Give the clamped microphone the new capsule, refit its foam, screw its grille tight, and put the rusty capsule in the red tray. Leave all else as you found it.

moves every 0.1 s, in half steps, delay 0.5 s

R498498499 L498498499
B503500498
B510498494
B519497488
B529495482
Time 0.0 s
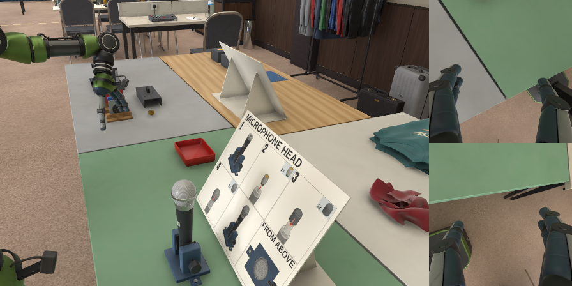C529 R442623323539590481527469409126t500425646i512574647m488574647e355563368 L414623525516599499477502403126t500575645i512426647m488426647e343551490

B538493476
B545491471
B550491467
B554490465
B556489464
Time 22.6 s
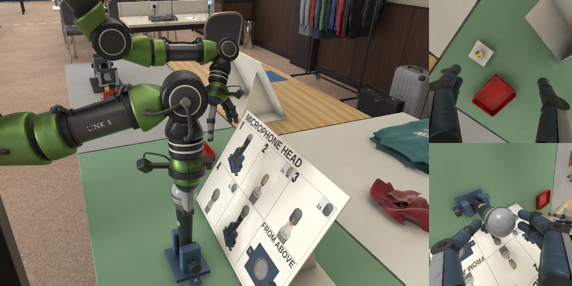C529 R486607397495584554492446584063t500458645i512538646m488538646e403563366 L506623506515599494451502413126t500575645i512426647m488426647e428551493

R496500506502638500500
R498500506502640500500
R499500508502644500500
R501498508500646500500
R501500508500650500500
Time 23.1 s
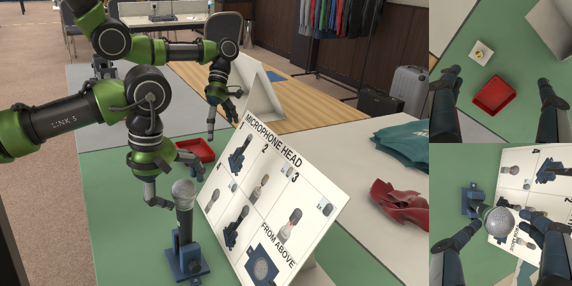C529 R485606398545584530569446547063t500459645i512539646m488539646e391561361 L506623507515599494451502413126t500575645i512426647m488426647e428551493

R504498506502650500500
R506498504502652500500
R506498502502652500500
R508498501502652500500
R508498499500652500500
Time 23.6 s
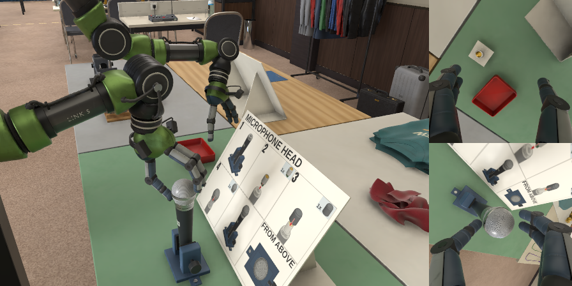C529 R485607398549584476575445464063t500459645i512539646m488539646e398563361 L506623506515599494451502413126t500575645i512426647m488426647e428551493

R508498497500648500500t500503500i500498500m500498500
R504500496500612498500t500511500i500489500m500489500
R500500498500564498500t500512500i500488500m500488500
Rt500505500i500496500m500497500
Rt500507498i500496499m500496499
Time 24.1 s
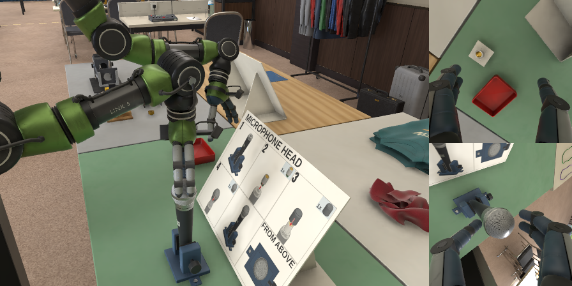C529 R486607399500584445501445416063t500459645i512539646m488539646e413563370 L507623507515599494451502413126t500575645i512426647m488426647e428551493

Rt500518495i500490497m500489497
R498498498t500528491i500481495m500481495
Rt500527491
Rt500530490i500480495m500479495
Rm500479494
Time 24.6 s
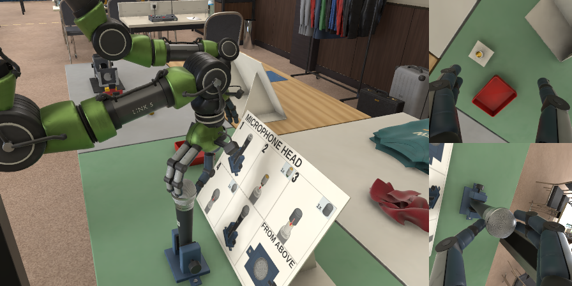C529 R487607399464584459445446437047t500466645i512530646m488531647e420563373 L507623507515599494451502413126t500575645i512426647m488426647e428551493

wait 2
R494496500500450500500
R490496499500400500500
R486496499500362500500
R486496497500350500500
R486496495500348500500
R487496493500346500500
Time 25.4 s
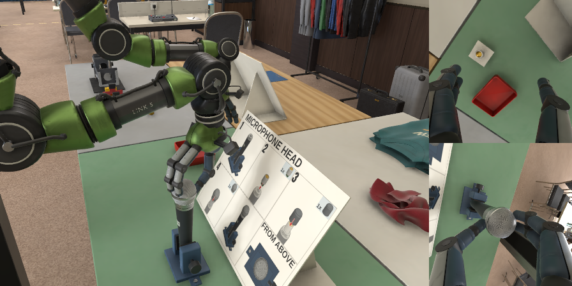C529 R487607399464584459445446437043t500468644i512529646m488529646e420563373 L507623507515599494451502413126t500575645i512426647m488426647e428551493

R489496489500346502500
R491496487500348502500
R493496485500350500500
R495496486500354500500
R497496484498356500500
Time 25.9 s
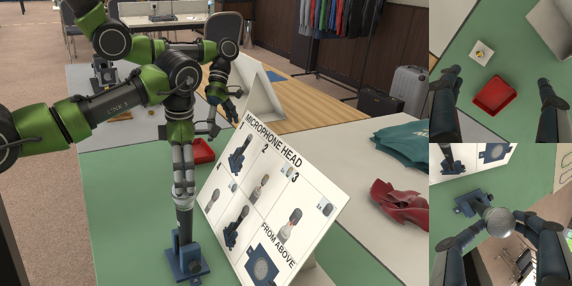C529 R486607399515584448522445419043t500468644i512528646m488528646e410563368 L506623507515599494451502413126t500575645i512426647m488426647e428551493

R499496484498360500500
R503496486498360498500
R505496486500362498500
R507496489498360498500
R509496489498358498500
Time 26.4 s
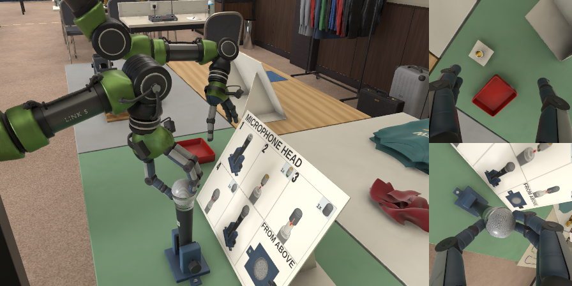C529 R485607398553584490582446483043t500467645i512528646m488528646e396562360 L506623507515599494451502413126t500575645i512426647m488426647e428551493

R511496493498356498500
R512496495498352498500
R512494497498350498500
R512494499500348498500
R512496503500348498500
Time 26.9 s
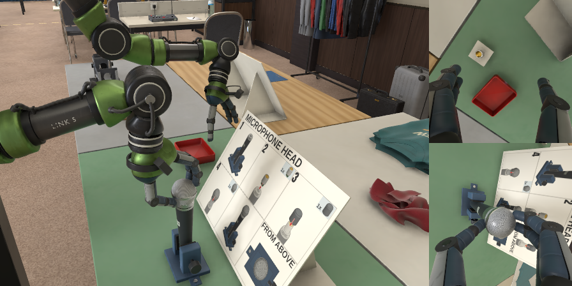C529 R485607397537584540557445561043t500468644i512528646m488528646e391562362 L506623506515599494451502413126t500575645i512426647m488426647e428551493

R510494505500348498500
R508494507500348498500
R505496508500348498500
R503496508500370498500
R502494504500418498500
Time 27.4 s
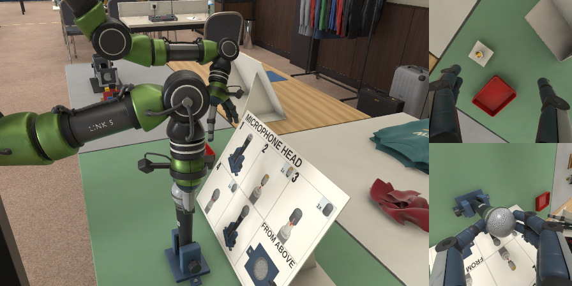C529 R486607397481584551473445579043t500468644i512528646m488528646e405563367 L507623506515599494451502413126t500575645i512426647m488426647e428551493

R498492500
R498488498
R496488498
hold
R498496500
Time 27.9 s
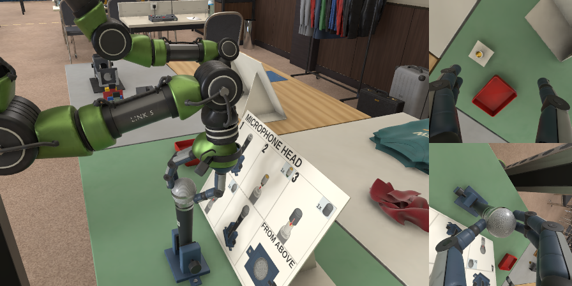C529 R487606398446584509418445515043t500468644i512528646m488529646e420563371 L507623507515599494451502413126t500575645i512426647m488426647e428551493

hold
hold
hold
hold
hold
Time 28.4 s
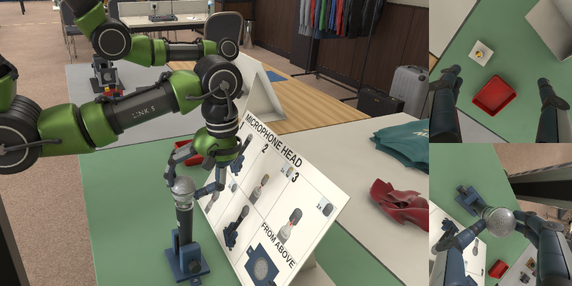C529 R487604398446584505416446508043t500468644i512529646m488529646e420563371 L506623506515599494451502413126t500575645i512426647m488426647e428551493

R498484498 L493492483498500498500t500498501i500502501m500502501
R500468498498500500500 L487484463496502494500t500492503i500506502m500506502
R500446498 L477472432493502487500t500495500i500505500m500505500
R498434494498502500500 L467464409489504483500t500493499i500508499m500508499
R492440469500514500500 L463456391485504481500t500498500i500501500m500501500
R490458443500528502500 L459452382485506481500t500488502i500509502m500509502
R486478421500538502500 L459452378486506479500t500497499i500504499m500504499
R485490411500544502500 L459452378486506479500t500492498i500508499m500508499
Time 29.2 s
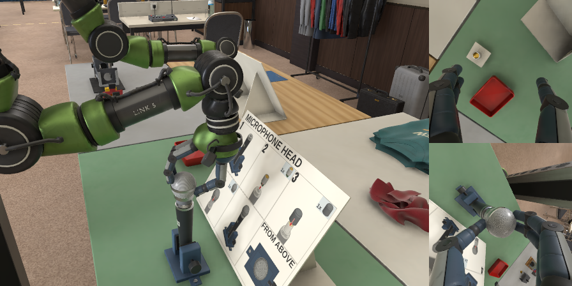C529 R487601398446584504416446508043t500468644i512529646m488529646e421563371 L506621503516598493450502413125t500571647i512429648m488429648e426552492

R485498407500544500500 L459452378484504479500t500494498i500507498m500507498
R485500407500546500500 L459452378484504479500t500498500i500501500m500501500
R485500407498546500500i500480494 L459452380484506479500t500486501i500511501m500511501
R485498409498546500500 L459452380484506479500t500494500i500506500m500506500
R483498408498546500500 L459452380484506479500t500490499i500510499m500510499
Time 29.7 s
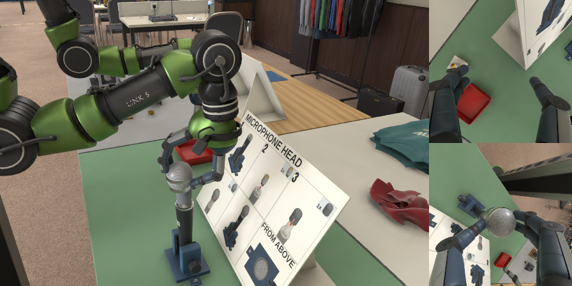C529 R486592388447584513419446522043t500468644i512529646m488529646e421563370 L498612480530594484448502415106t500562647i512439648m488439648e409560482

R485498411498544500500 L459452380484506479500t500491499i500509499m500509499
R486500423498538500500 L459456380484506479500t500499500i500501500m500501500
R489500439498530500500 L460460378482506478500t500491499i500507500m500507500
R491500463 L460474376482506478500t500497500i500503500m500503500
R495498484 L460492376482506476500t500496500i500505500m500505500
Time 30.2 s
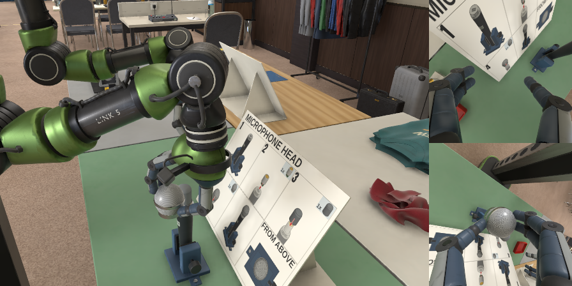C529 R483592369455584530431446548043t500468644i512529646m488529646e415563367 L490602454543586472445501417084t500550646i512449647m488449647e392563476

L459512380484506477500t500497500i500505500m500505500
L461528391486504479500t500495500i500503500m500503500
R498498502500500500500 L469530413487504483500t500483497i500512499m500512499
L477524438491504489500t500497500i500503500m500503500
L487514465494502494500t500503500i500501500m500501500
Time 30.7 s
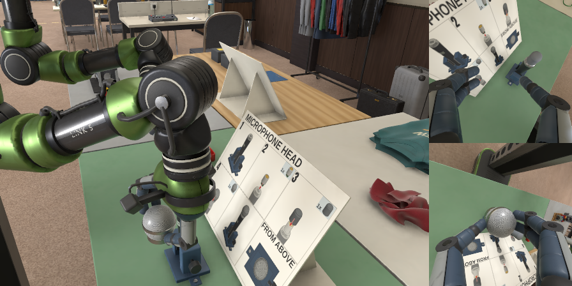C529 R481592355463584540444446563043t500468644i512529646m488529646e413563367 L482593427554575461442500419068t500542645i512457647m488457647e378563476

hold
hold
hold
hold
hold
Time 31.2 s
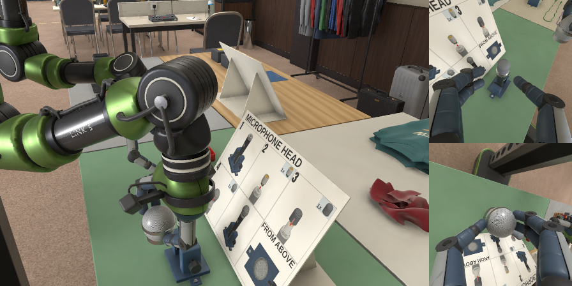C529 R481592355463584539444446563043t500468644i512529646m488529646e413563367 L475598407561564454440500420050t500532645i512465646m488465646e372563480

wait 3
R498498502
hold
hold
L506506494t500498500i500502500m500502500
L515516487t500494500i500504500m500504500
R498498502 L528528478498500498500t500499500i500501500m500501500
L534534473t500496500i500503500m500503500
L534534475i500503500m500503500
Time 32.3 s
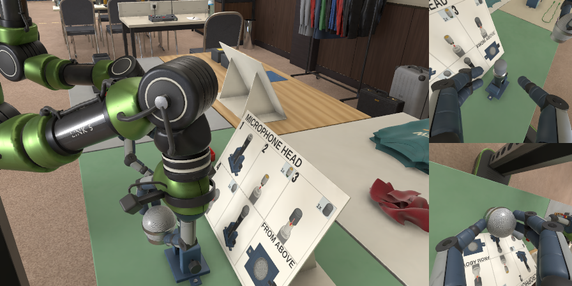C529 R481592355463584539444446563043t500468644i512529646m488529646e413563367 L475598406562563453439500420059t500539645i512462647m488462647e372562481

L532530476t500496500
L524526482t500499500
L519520483t500497500i500503500m500503500
L511512491t500500501i500501500m500501500
hold
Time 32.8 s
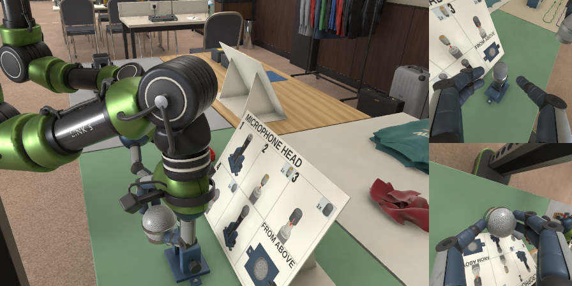C529 R481592355463584539444446563043t500468644i512529646m488529646e413563367 L479602403562562453440500420054t500536645i512465647m488465647e376563479

Lt500501500
Lt500495500i500504500m500504500
Lt500487500i500512500m500512500
Li500512500m500512500
Lt500498500i500502500m500502500
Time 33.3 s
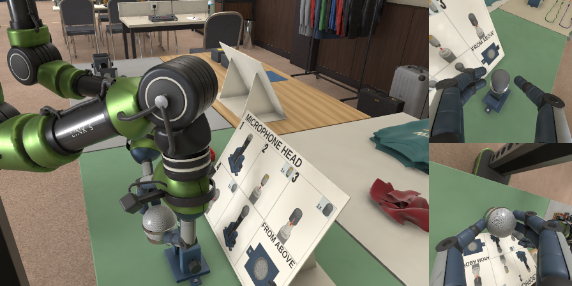C529 R481592355463584539444446563043t500468644i512529646m488529646e413563367 L485608399562562453439500420047t500532645i512468647m488468647e383563476

Lt500494498i500505499m500505499
Lt500491497i500506498m500507498
Lt500488496i500509498m500510498
Li500508498
hold
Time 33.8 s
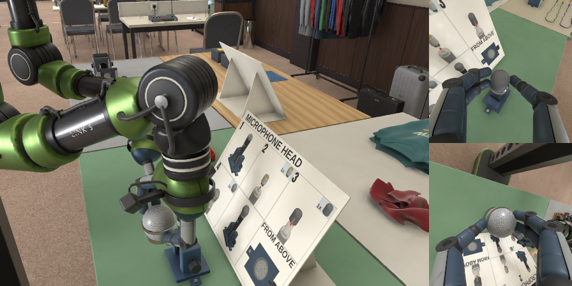C529 R481592355463584540444446563043t500468644i512529646m488529646e413563367 L485608399562562453439500420027t500522646i512478647m488477647e383563476

hold
hold
Lm500509497
hold
hold
